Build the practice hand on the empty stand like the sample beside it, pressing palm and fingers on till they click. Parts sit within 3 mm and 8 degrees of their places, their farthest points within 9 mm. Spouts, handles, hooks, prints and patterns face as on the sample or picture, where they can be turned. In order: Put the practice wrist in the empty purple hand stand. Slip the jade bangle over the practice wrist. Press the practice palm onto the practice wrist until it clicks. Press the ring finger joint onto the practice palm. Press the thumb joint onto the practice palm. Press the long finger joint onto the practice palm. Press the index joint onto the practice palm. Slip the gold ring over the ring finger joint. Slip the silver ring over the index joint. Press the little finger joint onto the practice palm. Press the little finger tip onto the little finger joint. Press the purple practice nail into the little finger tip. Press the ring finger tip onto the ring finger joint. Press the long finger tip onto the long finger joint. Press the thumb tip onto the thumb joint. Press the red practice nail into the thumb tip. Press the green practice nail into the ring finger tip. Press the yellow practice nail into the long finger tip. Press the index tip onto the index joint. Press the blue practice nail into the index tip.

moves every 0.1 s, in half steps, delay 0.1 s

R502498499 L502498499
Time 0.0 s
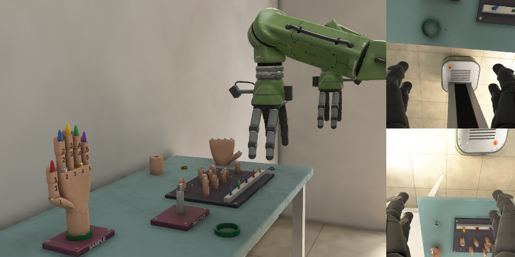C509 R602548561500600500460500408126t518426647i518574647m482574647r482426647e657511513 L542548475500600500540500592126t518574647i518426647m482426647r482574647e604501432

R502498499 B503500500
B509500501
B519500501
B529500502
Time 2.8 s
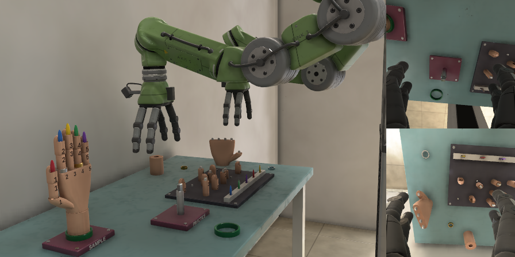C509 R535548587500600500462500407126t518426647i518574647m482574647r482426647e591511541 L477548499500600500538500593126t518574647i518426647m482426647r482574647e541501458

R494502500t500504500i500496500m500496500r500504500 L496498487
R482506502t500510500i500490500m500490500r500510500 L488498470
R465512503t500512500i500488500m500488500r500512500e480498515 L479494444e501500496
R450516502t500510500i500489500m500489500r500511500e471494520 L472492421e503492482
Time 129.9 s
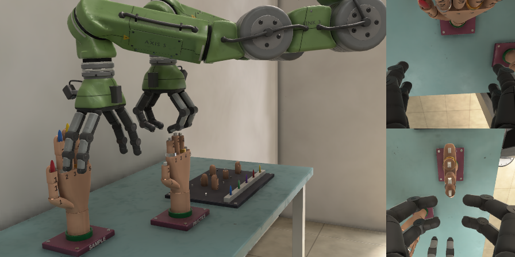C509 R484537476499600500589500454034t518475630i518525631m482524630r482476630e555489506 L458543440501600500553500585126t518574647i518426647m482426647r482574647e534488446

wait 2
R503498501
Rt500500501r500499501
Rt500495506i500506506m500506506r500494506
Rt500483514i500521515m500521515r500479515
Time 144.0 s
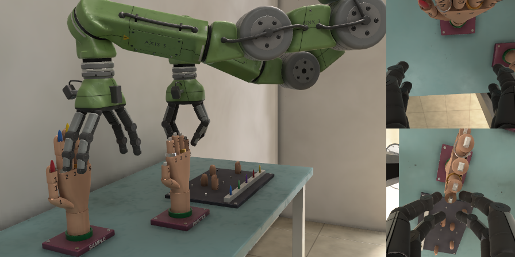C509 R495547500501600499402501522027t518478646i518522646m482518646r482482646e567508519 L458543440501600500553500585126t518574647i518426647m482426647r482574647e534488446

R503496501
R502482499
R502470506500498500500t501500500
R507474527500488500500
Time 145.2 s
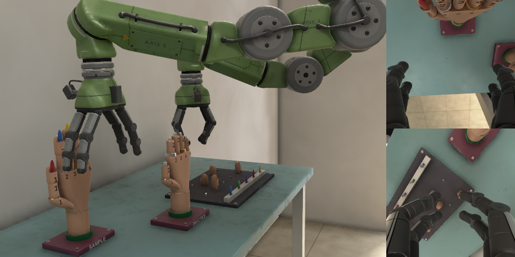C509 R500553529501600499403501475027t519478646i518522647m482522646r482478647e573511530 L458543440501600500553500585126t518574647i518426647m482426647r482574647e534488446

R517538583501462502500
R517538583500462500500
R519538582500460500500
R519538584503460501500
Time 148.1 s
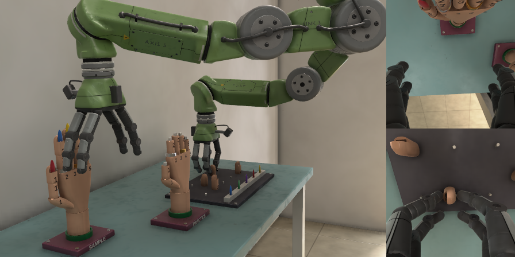C509 R508586577500600500453500412019t519482646i518517647m482518646r482482647e580518547 L458543440501600500553500585126t518574647i518426647m482426647r482574647e534488446

Rt500504500i500494500m500496500r500505500
Rt500499500i500499499m500496500r500505500
Rm500496500r500505500
Ri500500499m500496501r500505500
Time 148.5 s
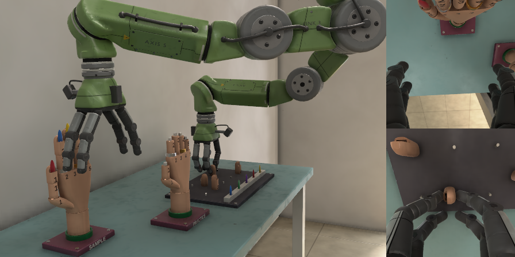C509 R509586577500600500453500412016t519482647i518515647m482514646r482487647e580518547 L458543440501600500553500585126t518574647i518426647m482426647r482574647e534488446

Rm500496501r500505500
Rm500495500r500505500
Rm500494500r500505500
Ri500499500r500502500
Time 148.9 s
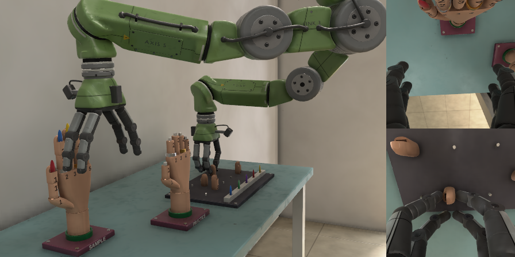C509 R508586577500600500453500412017t519482647i518515647m482509647r482493647e580518547 L458543440501600500553500585126t518574647i518426647m482426647r482574647e534488446

Rt500506498i500491497m500492496r500508496
Rt500512496i500483493m500485492r500515492
Rt500515494i500479491m500481489r500520489
hold
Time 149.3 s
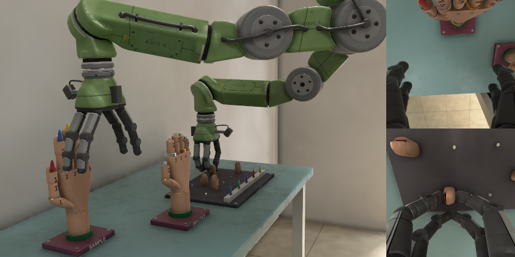C509 R509586577500600500453500412014t519484646i518513646m482506646r482495646e580518547 L458543440501600500553500585126t518574647i518426647m482426647r482574647e534488446

R503490501
R502482499
R501470497498502501500
R502464493498506501500
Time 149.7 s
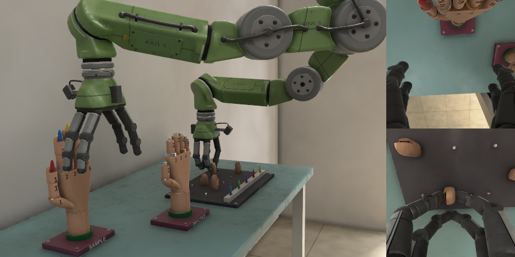C509 R508584577500600500453500412013t519484646i518513646m482506646r482495646e580518547 L458543440501600500553500585126t518574647i518426647m482426647r482574647e534488446

R500458475500518500500
R495456453500530500500
R493456441500536500500
R494460437499536498500
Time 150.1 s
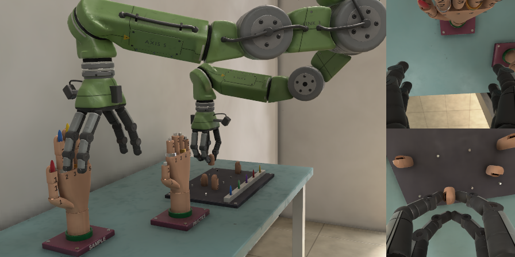C509 R507575570499600500440500420013t519484646i518513646m482506646r482495646e581518545 L458543440501600500553500585126t518574647i518426647m482426647r482574647e534488446

R491460435499538498500
R491460435500538500500
R493460433498538501500
R493460435498538501500
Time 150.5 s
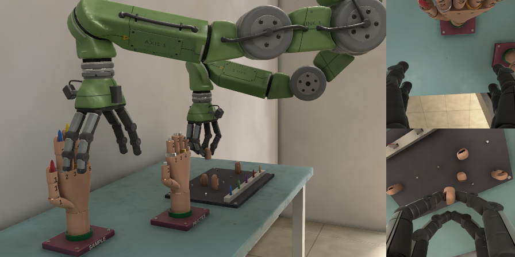C509 R505567556500600501420500440013t519484646i518513646m482506646r482495646e580517540 L458543440501600500553500585126t518574647i518426647m482426647r482574647e534488446

R493458435498538501500
R493458435500538500500
R493458435499538498500
R491458435497538499500
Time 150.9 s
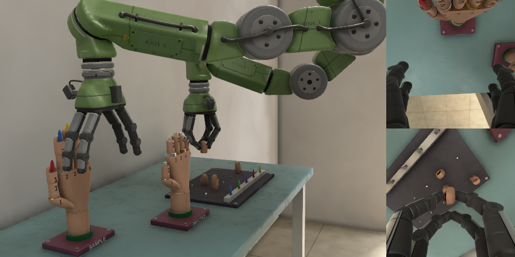C509 R503558542500600501407500464013t519484646i518513646m482506646r482495646e579516536 L458543440501600500553500585126t518574647i518426647m482426647r482574647e534488446

R492458437498538501500
R494458437500536500500
R494456437500536500500
R494456437498538501500
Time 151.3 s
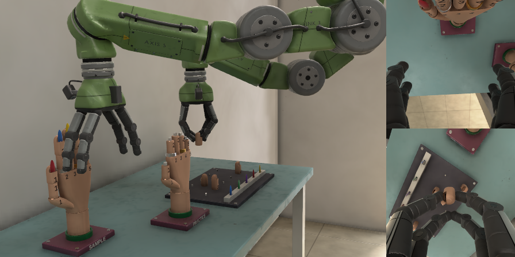C509 R501549529500600501400500491013t519484646i518513646m482506646r482495646e575513531 L458543440501600500553500585126t518574647i518426647m482426647r482574647e534488446

R493456435498538501500
R493458435500538500500
R494456437500538500500
R495458439498536501500
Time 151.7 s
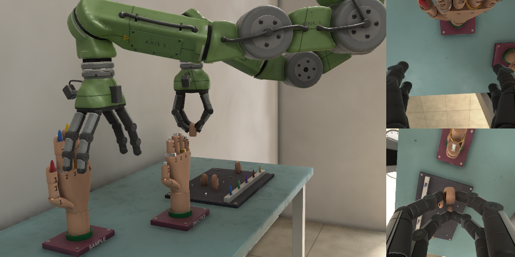C509 R499541515500600501402500519013t519484646i518513646m482506646r482495646e571507526 L458543440501600500553500585126t518574647i518426647m482426647r482574647e534488446

R496460442498534501500
R496464449498532501500
R498474461500524500500
R500482475500514500500
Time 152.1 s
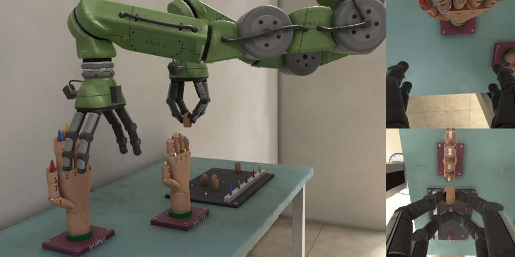C509 R497533503500600500409500542013t519484646i518513646m482506646r482495646e568499521 L458543440501600500553500585126t518574647i518426647m482426647r482574647e534488446

R503490489498506501500
R503496497
hold
R503498501
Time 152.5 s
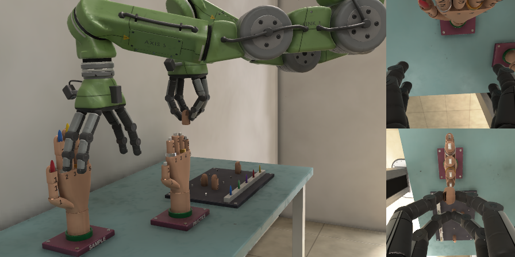C509 R497532501500600500411500546013t519484646i518513646m482506646r482495646e567497519 L458543440501600500553500585126t518574647i518426647m482426647r482574647e534488446

hold
hold
R502508499t500521490i500471484m500472483r500528482
R499518498499500498500t500528485i500462475m500464473r500537472
R497524499t500529484i500461474m500463472
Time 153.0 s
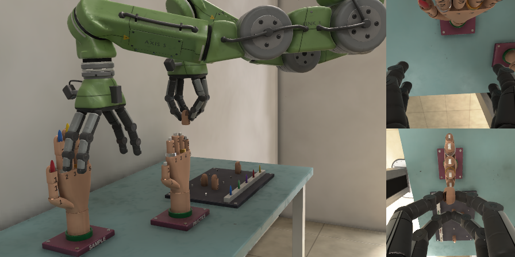C509 R497532501500600500411500546013t519484646i518513646m482506646r482496646e567497519 L458543440501600500553500585126t518574647i518426647m482426647r482574647e534488446

R497526499499500498500r500537472
R500526500
R502520499
R504518501
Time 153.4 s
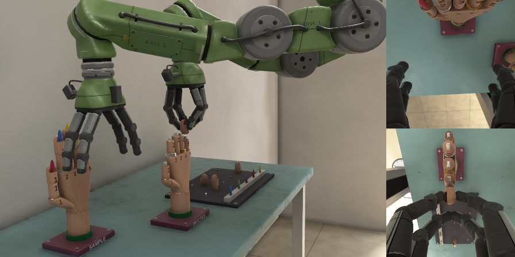C509 R496538500502600499411502546012t519485646i518513646m482505645r482496645e566501519 L458543440501600500553500585126t518574647i518426647m482426647r482574647e534488446

R505516503
R506520504
R506526504
R506530506
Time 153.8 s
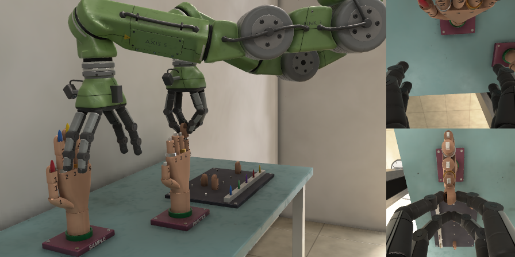C509 R496540500501600499411501546011t519486645i518513646m482505645r482496645e566503519 L458542440500600500553500585126t518574647i518426647m482426647r482574647e534488446

R506532506
hold
Re504492501
hold
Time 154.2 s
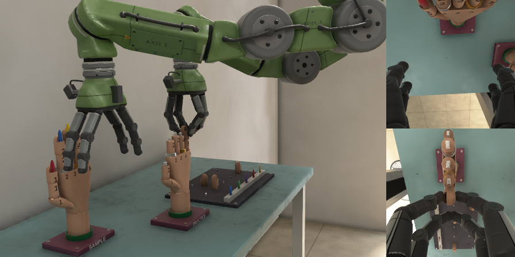C509 R496541500500600498411501546011t519485645i518512645m482505645r482496645e566504519 L458543440501600500553500585126t518574647i518426647m482426647r482574647e534488446

hold
hold
R506514504
R505506503
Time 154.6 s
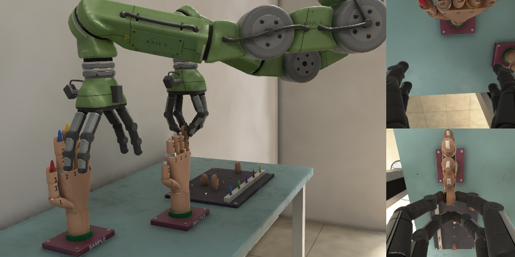C509 R496541500500600498411501546011t519485645i518512645m482505645r482496645e567503520 L458543440500600500553500585126t518574647i518426647m482426647r482574647e534488446

R504498501
R504492499
R504492499
R504492499
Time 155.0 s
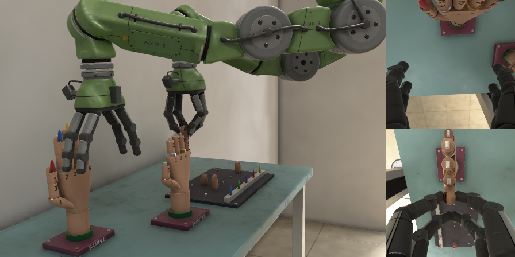C509 R496541500502600499411502546011t519485645i518512645m482505645r482496645e566503519 L457543440501600500553500585126t518574647i518426647m482426647r482574647e534488446

hold
hold
R504498501
hold
hold
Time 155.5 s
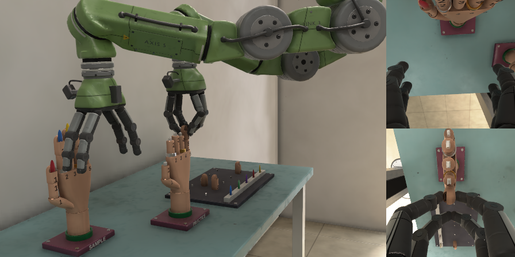C509 R496541500502600499411502546011t519485645i518513645m482505645r482496645e566502519 L458543440501600500553500585126t518574647i518426647m482426647r482574647e534488446

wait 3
Rr500536472
Rm500465473r500535472
Rt499527486i500462476m500467475r500533474
Rt500513495i500480491m500484490r500516490
Rt501500500i500499500m500503500r500497500
Rt500499500i500501500m500505501r500495501
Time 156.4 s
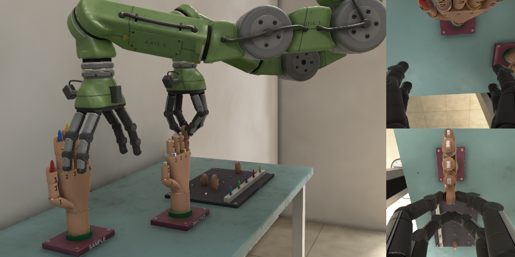C509 R496541500502600499411502546012t519484646i518513646m482506645r482496645e567502519 L458543440501600500553500585126t518574647i518426647m482426647r482574647e534488446

Rt500499500i500501500m500505501r500494501
Rt500499499i500501499m500505500r500495500
Rt500497499i500502499m500504500r500496500
Rt500492500i500507500m500511500r500489500
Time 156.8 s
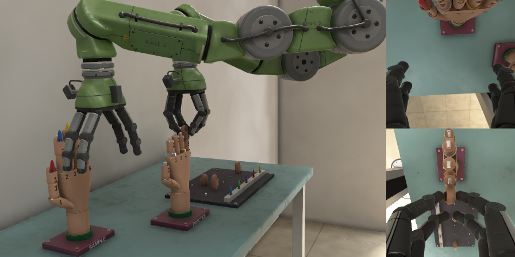C509 R496541500502600499411502546017t519482646i518515646m482511646r482490646e567502519 L458543440501600500553500585126t518574647i518426647m482426647r482574647e534488446

Ri500508501m500511501r500487501
Rt500496501i500505501
Rt499501501r500494501
R503490501t499503500
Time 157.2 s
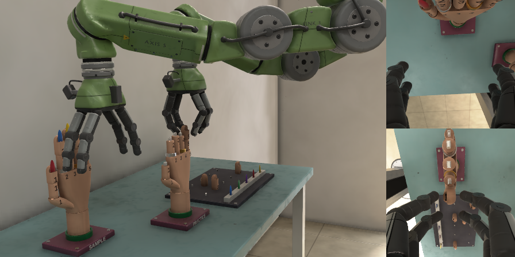C509 R496541500502600499411502546031t519475646i518522646m482522646r482478646e567502519 L458543440501600500553500585126t518574647i518426647m482426647r482574647e534488446

R503476501t499500500
R506468513t500504500i500495500m500496500r500504500
R516472530
R530498553m500496500r500505500e530498526 Le498502501
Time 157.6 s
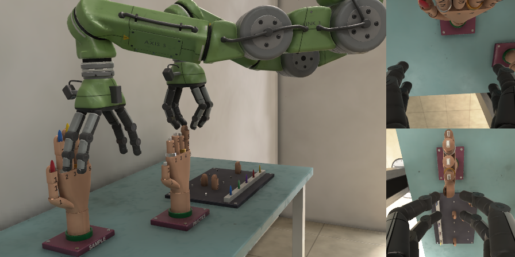C509 R497536502501600499411502546026t518478646i518520646m482521646r482478647e566500519 L458543440501600500553500585126t518574647i518426647m482426647r482574647e534488446

R545532572t500504500i500496500m500496500r500505500e545524536
R555554577t500504500m500496500r500505500e558544536
R560562575t500501500m500498500r500502500e565550531
R560562569t500509497i500487495m500487495r500513495e570546527
